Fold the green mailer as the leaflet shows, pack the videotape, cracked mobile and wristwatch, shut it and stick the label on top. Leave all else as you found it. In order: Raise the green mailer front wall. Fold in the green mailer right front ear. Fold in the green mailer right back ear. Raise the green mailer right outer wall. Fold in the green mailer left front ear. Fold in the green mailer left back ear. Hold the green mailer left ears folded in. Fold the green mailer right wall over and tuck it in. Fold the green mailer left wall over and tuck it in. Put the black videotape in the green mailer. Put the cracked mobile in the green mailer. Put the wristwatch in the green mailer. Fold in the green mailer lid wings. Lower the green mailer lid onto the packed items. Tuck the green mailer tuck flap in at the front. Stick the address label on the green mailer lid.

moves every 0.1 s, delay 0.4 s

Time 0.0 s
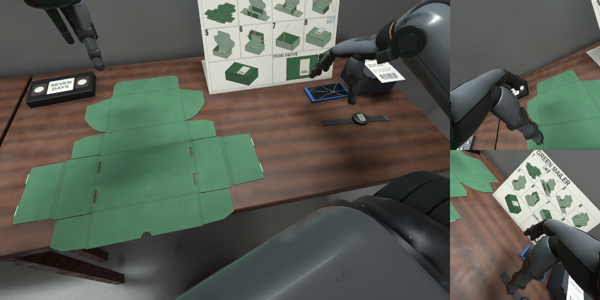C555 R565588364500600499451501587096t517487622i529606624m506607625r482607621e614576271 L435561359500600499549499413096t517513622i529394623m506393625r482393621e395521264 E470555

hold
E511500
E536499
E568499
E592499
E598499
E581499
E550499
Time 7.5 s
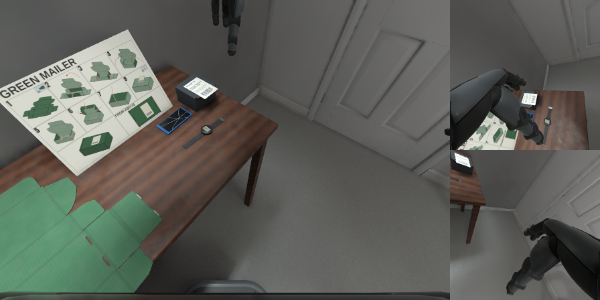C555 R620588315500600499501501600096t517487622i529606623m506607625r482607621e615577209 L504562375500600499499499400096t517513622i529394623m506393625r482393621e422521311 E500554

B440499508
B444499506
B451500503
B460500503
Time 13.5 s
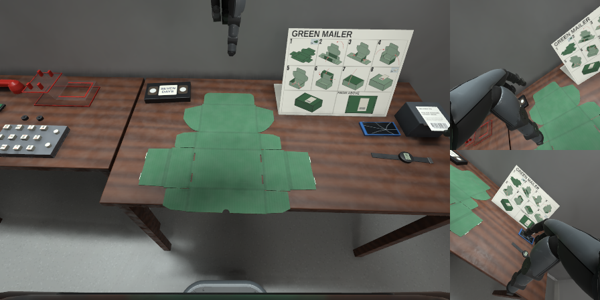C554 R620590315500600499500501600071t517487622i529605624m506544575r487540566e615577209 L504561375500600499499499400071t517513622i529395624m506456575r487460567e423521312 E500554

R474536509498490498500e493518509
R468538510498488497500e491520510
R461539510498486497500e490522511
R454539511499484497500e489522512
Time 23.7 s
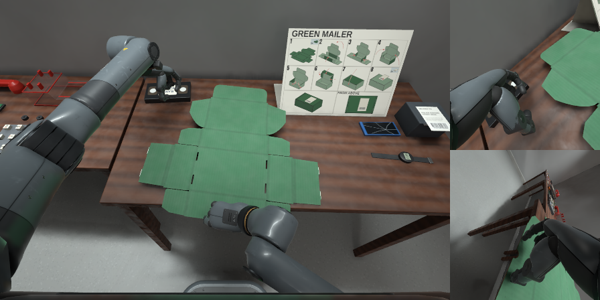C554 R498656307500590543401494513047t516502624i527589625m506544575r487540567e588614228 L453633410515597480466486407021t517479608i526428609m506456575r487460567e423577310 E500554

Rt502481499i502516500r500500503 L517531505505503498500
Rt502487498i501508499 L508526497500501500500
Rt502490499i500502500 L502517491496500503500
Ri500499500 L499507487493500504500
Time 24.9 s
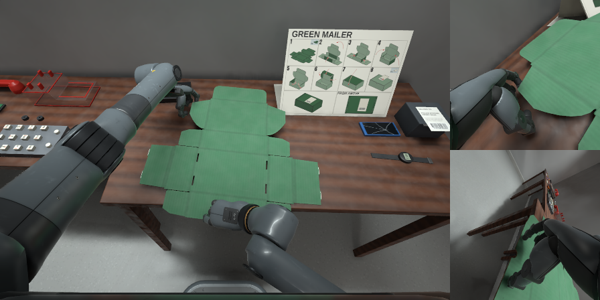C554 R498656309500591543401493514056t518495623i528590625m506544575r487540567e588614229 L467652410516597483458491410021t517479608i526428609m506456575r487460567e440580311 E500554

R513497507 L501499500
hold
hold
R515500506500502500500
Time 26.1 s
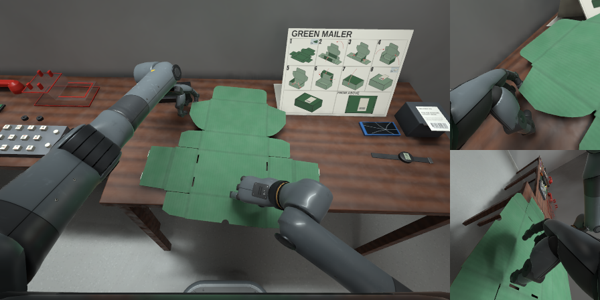C555 R518648321505591542403493525049t517502623i528591625m506544575r487540567e599607232 L467651409515597482458490410021t517479608i526428609m506456575r487460567e437582310 E500554

R503518501 L498481491
R500511500 L497471486498500501500
L497464482
R501509500t502501501i500500501 L498462478498500500500
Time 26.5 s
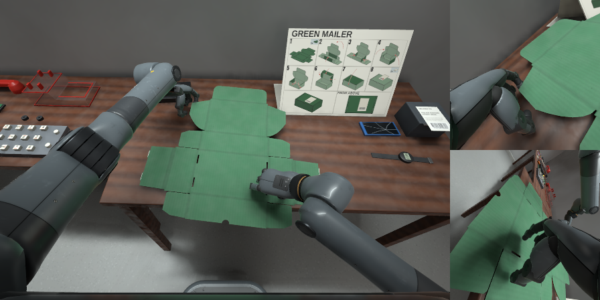C555 R532652327508591541405494532049t517502623i528591625m506544575r487540567e604603231 L467651409515597482458490410021t517479608i526428609m506456575r487460567e437583310 E500554

Rt503502501 L497463472498501500500
L497465466499502500500i500501499
L496468463499503500500
Rt504502500 L496473460499505500500i500502499
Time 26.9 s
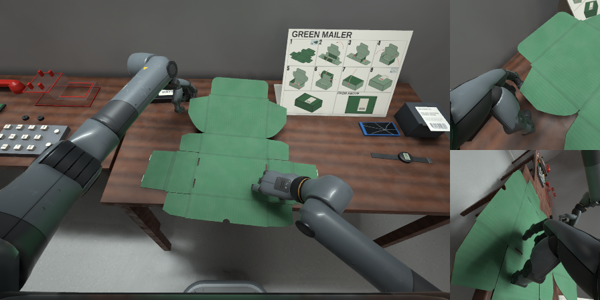C554 R533655328508590542406493532050t515501623i528590625m506544575r487540567e604604231 L466639403514597480458488410021t517479608i526427609m506456575r487460567e427588305 E500554

L495478458499508500500
Rt505502500 L494484455499511500500
Rt505503501 L494490454499512500500
Rt506503501 L493496453499513499500i500502500
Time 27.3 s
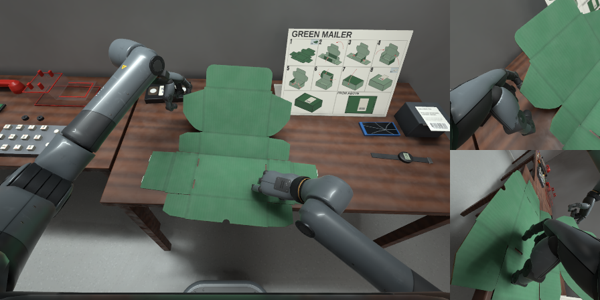C554 R533654328507590542405493532049t515501624i527590625m506544575r487540567e603604231 L464624389513597479457487411022t517479608i526427609m506456575r487460567e414592296 E500554

Ri500500499 L493502453499514500500
L493509454499513500500
Rt507503501 L493515456499512500500
L494520460499511500500
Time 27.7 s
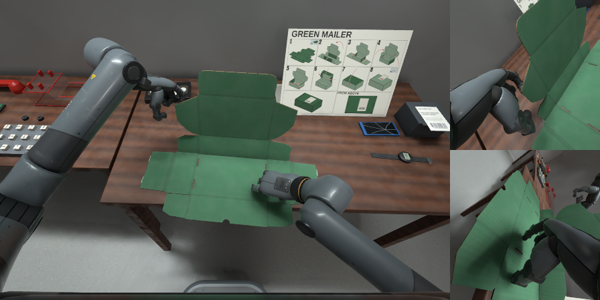C554 R533655328507590542405493532049t515501623i528590625m506544575r487540567e603604231 L460616369510597478445487418022t517479608i526427609m506456575r487460567e403595285 E500554

L496522465499509500500
L497520472499506500500
Rt508504501i500499501 L498515482499504500500
Rt508504500 L500503500499501500500
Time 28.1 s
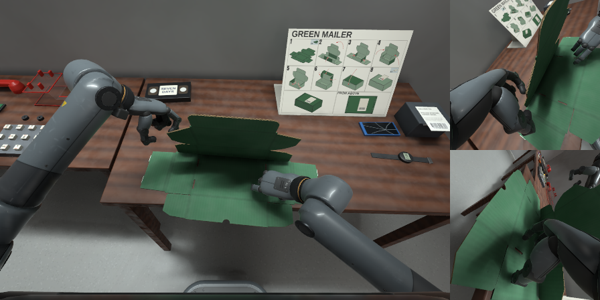C554 R533655328508590542405494532050t515501623i528591624m506544575r487540567e603604231 L457619348506597477430488430021t517479608i526428609m506456575r487460567e395598270 E500554

L502491517499497500500
L504481531499494500500i500499501
Ri500498500 L506477539499491500500
Rt508504501 L507480545500489500500
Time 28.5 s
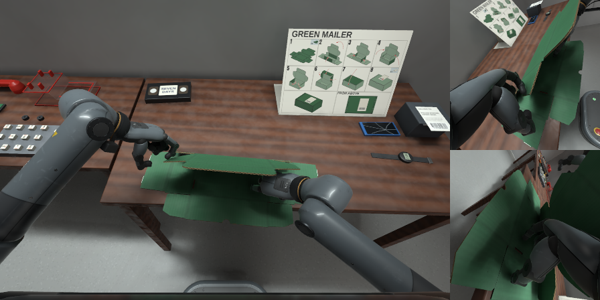C554 R533655328508590542405494532049t515501624i528591624m506544575r487540567e603604231 L455627335504597476423488437021t517479608i526429609m506456575r487460567e392599258 E500554

L508486550500488500500i500499500
L509493553500487500500
R501509499t508505501 L509499553501487500500
L508508552501489500500
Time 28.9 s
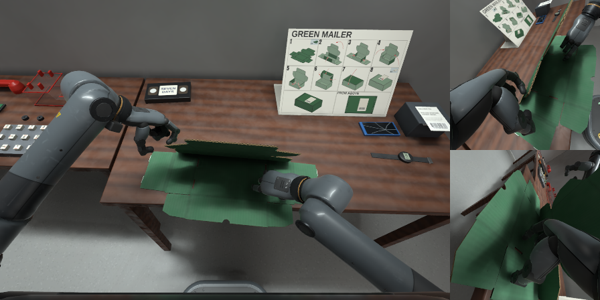C554 R533654328508590542405494531050t516501623i528591625m506544575r487540567e604604231 L457620346506597475429487431021t517479608i526428609m506456575r487460567e394597269 E500554

Ri500498501 L507516551501490500500
L507520549501491501500
Ri500497501 L507520545501492501500
L506517537501494500500
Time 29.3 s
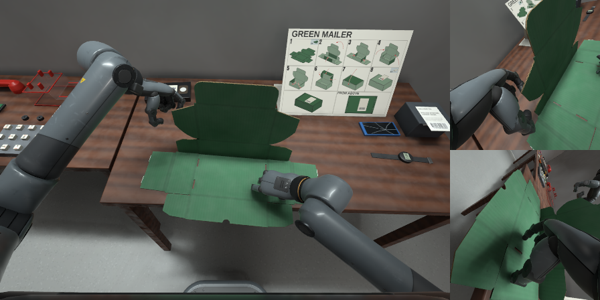C554 R533654328508590542405494531050t516501623i528591625m506544575r487540567e603604231 L460616368510597476442486419021t517479608i526427609m506456575r487460567e402594285 E500554

L504513528501495500500
Ri500497500 L502508516
Rt509505501
hold
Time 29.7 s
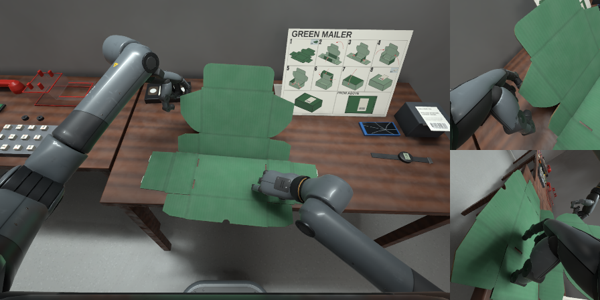C554 R533654328508590542405494531049t516502623i528591625m506544575r487540567e603604231 L464623388513597477454486413021t517479608i526427609m506456575r487460567e413591297 E500554

Ri500497500
hold
hold
L501502502
